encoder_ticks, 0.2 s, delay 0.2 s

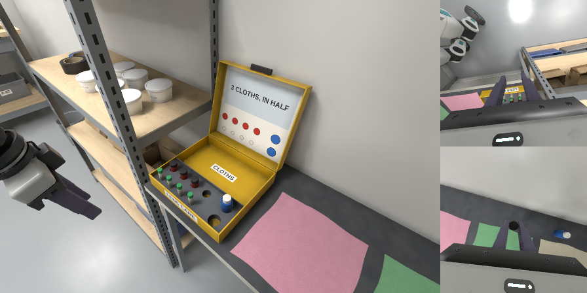R joints 111 114 -110 130 -114 79 49, 327 -519 137, 33 -21 -92, -52 -85 1, 24. L joints 78 80 -74 127 89 -80 7, 396 296 164, 20 -16 -97, 63 77 0, 43. Torso joints 376. Base. Head 3 41. Camera 154 4 552, 75 4 -66, 5 -100 0
3306,3346,795,3522,745,2952,2603,24,2932,2954,1209,3488,3058,1141,2133,43,376,0,0,2048,2081,2517

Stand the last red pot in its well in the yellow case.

3278,3134,767,3524,770,2882,2644,20,2932,2954,1209,3488,3059,1141,2132,43,375,0,0,2048,2081,2517
